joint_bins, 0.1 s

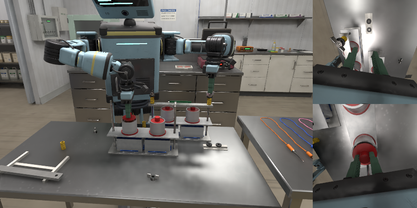R joints 103 21 -106 105 90 -75 6, 394 -55 197, 0 0 -100, 98 -21 0, 24. L joints 97 62 -81 106 91 -98 -78, 431 340 307, 0 0 -100, 84 -54 0, 38. Torso joints 512. Base. Camera 1306 -106 587, -92 19 -35, 20 98 0

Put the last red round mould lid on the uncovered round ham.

127 128 128 127 127 129 128 0 128 128 128 128 128 128 128 88 128 128 128 128
